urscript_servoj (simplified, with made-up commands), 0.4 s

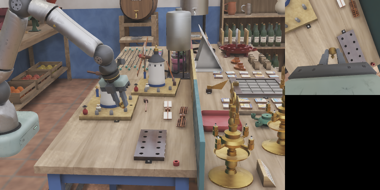R joints -1 19 -8 108 28 44 -95, 558 14 150, 23 26 -94, 93 -35 13, 25. Torso joints 451. Base. Camera 795 -1416 647, -10 95 -31, 99 10 -3
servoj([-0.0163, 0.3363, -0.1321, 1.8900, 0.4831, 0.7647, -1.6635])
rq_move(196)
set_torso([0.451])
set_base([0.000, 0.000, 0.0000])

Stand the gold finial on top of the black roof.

servoj([-0.3056, 0.2626, -0.1552, 1.8617, 0.1572, 0.8505, -1.2364])
rq_move(255)
set_base([0.000, 0.000, 0.0001])
